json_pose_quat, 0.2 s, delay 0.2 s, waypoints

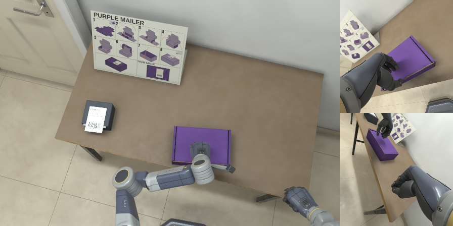R 377 -325 936, 10 9 -99, 76 63 14, 0, tips 14 40 124, 21 48 125, 4 49 125, -13 51 122, -28 53 109. L 489 10 907, -10 -1 -99, -99 -10 11, 33, tips 15 -23 124, 21 -71 125, 4 -71 126, -12 -71 121, -28 -73 109. Base. Camera 206 85 2279, 31 6 -95, 17 -99 -1
{"right": {"position": [0.377, -0.325, 0.936], "rotation": [0.027, 0.423, 0.903, 0.065], "gripper": 0.000, "thumb": [0.014, 0.040, 0.124], "index": [0.021, 0.048, 0.125], "middle": [0.004, 0.049, 0.125], "ring": [-0.013, 0.051, 0.122], "little": [-0.028, 0.053, 0.109]}, "left": {"position": [0.489, 0.010, 0.907], "rotation": [0.039, 0.742, -0.668, -0.035], "gripper": 0.033, "thumb": [0.015, -0.023, 0.124], "index": [0.021, -0.071, 0.125], "middle": [0.004, -0.071, 0.126], "ring": [-0.012, -0.071, 0.121], "little": [-0.028, -0.073, 0.109]}, "base": [0.000, 0.000, 0.000]}

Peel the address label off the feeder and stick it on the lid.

{"right": {"gripper": 0.001, "thumb": [0.015, 0.045, 0.123], "index": [0.021, 0.048, 0.124], "middle": [0.004, 0.050, 0.125]}, "left": {"position": [0.489, 0.010, 0.906], "index": [0.021, -0.071, 0.126], "middle": [0.004, -0.071, 0.125]}, "base": [0.000, 0.002, 0.005]}
